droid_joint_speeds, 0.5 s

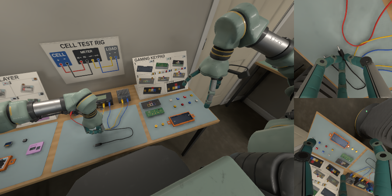R joints 109 76 -81 124 -125 142 86, 335 -381 284, 0 0 -100, 0 100 0, 142, tips 0 -82 147, 71 41 147, -71 41 147. L joints 87 26 -103 104 -130 99 38, 470 113 48, 3 11 -99, 98 -21 1, 4, tips 0 12 146, 5 -8 144, -6 -7 144. Torso joints 335. Base. Camera 101 -32 590, 65 -26 -71, -37 -93 0

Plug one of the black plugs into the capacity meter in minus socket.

[0.00, 0.00, 0.00, 0.00, 0.00, 0.00, 0.00, 0.00, 0.000, 0.000, 0.000, 0.000, 0.000, 0.000, 0.000, 0.000, 0.000, 0.19, -0.15, -0.24, -0.24, 0.14, -0.20, -1.27, 0.92, 0.000, 0.000, 0.000, 0.000, 0.000, 0.000, 0.000, 0.000, 0.000, 0.000, 0.000, 0.000, 0.000]
